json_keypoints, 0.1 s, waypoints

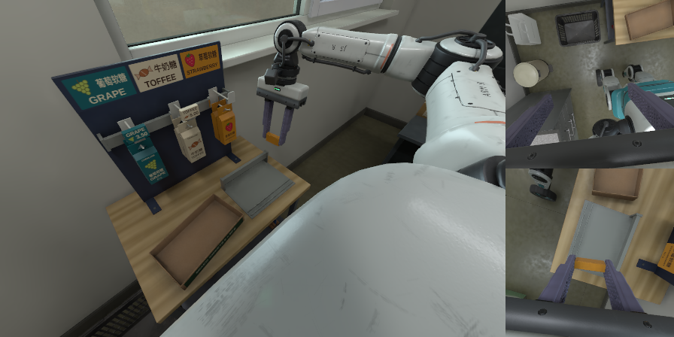R 430 -434 254, -2 11 -99, 99 15 0, 48. L 257 270 626, 0 0 -100, 0 -100 0, 128. Base. Head -44 47. Camera 128 -55 619, 50 -47 -73, -69 -72 0
{"right": {"points": [432.0, -447.0, 373.3, 396.0, -438.8, 254.1, 463.6, -428.2, 254.1]}, "left": {"points": [256.8, 270.1, 745.7, 257.0, 196.0, 625.8, 256.8, 344.0, 625.7]}, "base": [0.0, 0.0, 0.000], "head": [-0.760, 0.816]}

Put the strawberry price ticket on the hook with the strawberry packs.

{"right": {"points": [438.4, -432.8, 409.2, 411.1, -410.1, 289.9, 474.8, -427.9, 290.3]}, "left": {"points": [257.6, 269.7, 745.8, 257.8, 195.6, 625.9, 257.6, 343.6, 625.7]}, "head": [-0.760, 0.809]}
